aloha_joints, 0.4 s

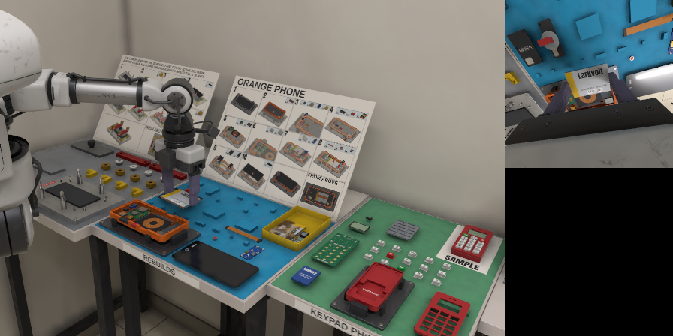R joints -66 105 85 116 -105 -87 -46, 670 49 77, 1 -1 -100, -7 -100 1, 71. Torso joints 553. Base. Camera -25 -634 550, 75 53 -39, 59 -81 3
[-1.159, 1.831, 1.490, 2.027, -1.837, -1.518, -0.801, 0.64, 0.553, 0.000, 0.000, 0.000]

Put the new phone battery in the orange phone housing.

[-1.338, 1.815, 1.490, 2.230, -1.815, -1.482, -0.886, 0.54, 0.553, 0.000, 0.000, 0.000]
